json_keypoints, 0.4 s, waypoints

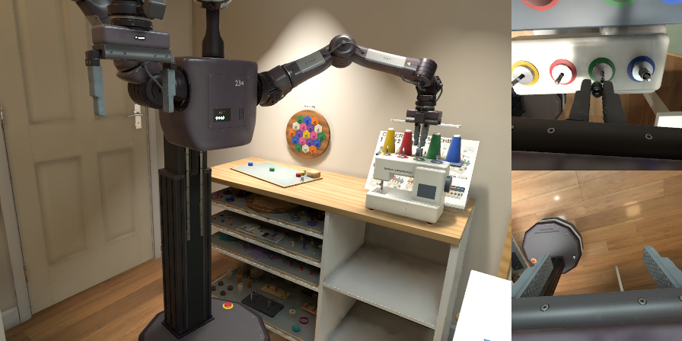R 401 -433 1200, 0 0 -100, 0 -100 0, 110. L 484 632 1038, 0 0 -100, 100 2 0, 13. Base. Camera 959 -711 1251, -68 69 -25, 71 71 3
{"right": {"points": [400.9, -432.7, 1320.3, 400.5, -367.8, 1200.3, 400.6, -497.8, 1200.3]}, "left": {"points": [484.2, 632.4, 1158.4, 500.2, 632.8, 1038.3, 467.0, 632.0, 1038.5]}, "base": [0.0, 0.0, 0.000]}

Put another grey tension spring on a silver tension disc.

{"right": {"points": [399.2, -433.2, 1320.6, 399.1, -368.1, 1200.7, 399.1, -498.1, 1200.6]}, "left": {"points": [491.1, 633.9, 1157.1, 506.4, 634.5, 1037.2, 475.8, 633.7, 1037.1]}, "base": [0.0, -0.1, 0.000]}
